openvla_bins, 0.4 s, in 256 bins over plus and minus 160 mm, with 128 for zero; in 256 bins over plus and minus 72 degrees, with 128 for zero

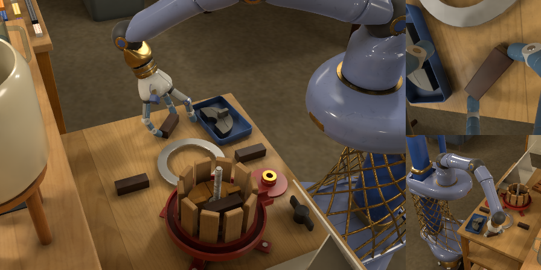R -76 -39 1233, 40 77 50, -84 10 53, 92, tips 0 -58 147, 45 26 146, -45 26 146. Base. Camera 843, 3 -74 -68

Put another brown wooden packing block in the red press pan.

128 128 128 128 128 128 135 128 128 128 125 127 129 132 127 128 128 128 128
